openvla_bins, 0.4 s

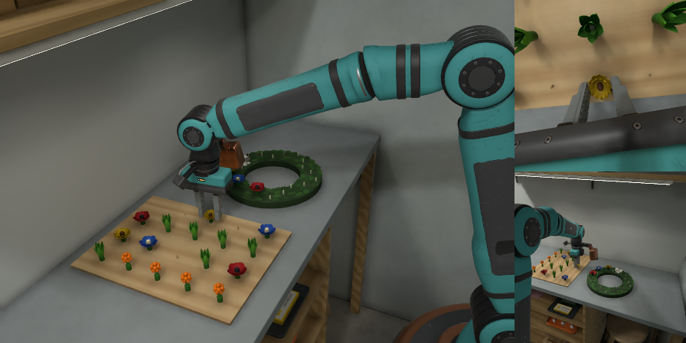R -113 99 1140, 4 86 50, -94 -14 31, 31. Camera 692, -4 -86 -51

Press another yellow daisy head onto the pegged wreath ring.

130 98 113 128 130 128 71
